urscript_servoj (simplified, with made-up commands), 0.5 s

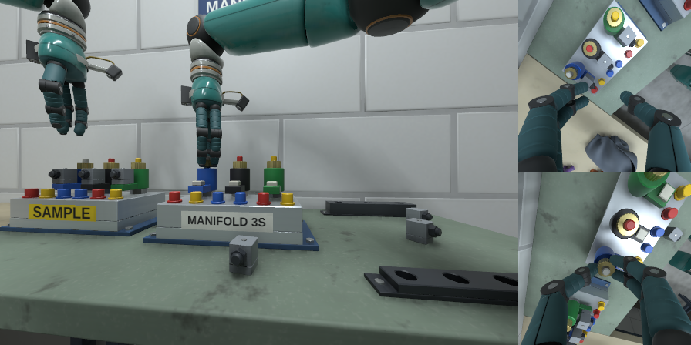R joints 137 14 -74 52 104 -101 -137, 506 143 130, -1 -1 -100, -89 -45 2, 16, tips 0 -17 145, 12 15 146, -12 16 146. L joints 130 98 -76 96 -70 109 -110, 462 397 194, 1 0 -100, -77 -63 -1, 45, tips 0 31 145, 12 -31 147, -12 -31 146. Torso joints 369. Base. Head 6 0. Camera 183 9 104, 99 10 0, 10 -99 0
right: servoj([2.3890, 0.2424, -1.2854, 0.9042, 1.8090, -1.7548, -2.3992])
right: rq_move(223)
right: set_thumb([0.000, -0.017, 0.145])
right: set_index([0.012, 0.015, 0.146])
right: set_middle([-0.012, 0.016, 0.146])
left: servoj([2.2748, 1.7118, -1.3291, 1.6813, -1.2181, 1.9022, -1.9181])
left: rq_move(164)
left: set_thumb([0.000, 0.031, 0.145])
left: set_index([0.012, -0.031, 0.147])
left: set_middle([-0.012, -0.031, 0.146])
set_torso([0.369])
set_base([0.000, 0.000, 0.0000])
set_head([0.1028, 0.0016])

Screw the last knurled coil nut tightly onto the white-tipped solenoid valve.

right: servoj([2.4159, 0.2695, -1.3639, 0.9237, 1.8990, -1.7040, -1.2742])
right: rq_move(253)
right: set_thumb([0.000, -0.005, 0.140])
right: set_index([0.012, 0.005, 0.143])
right: set_middle([-0.012, 0.005, 0.143])
left: servoj([2.2739, 1.7120, -1.3296, 1.6810, -1.2183, 1.9013, -1.9191])
left: rq_move(163)
left: set_thumb([0.000, 0.032, 0.145])
left: set_middle([-0.012, -0.030, 0.146])
set_base([0.000, 0.000, -0.0002])
set_head([0.1028, 0.0001])
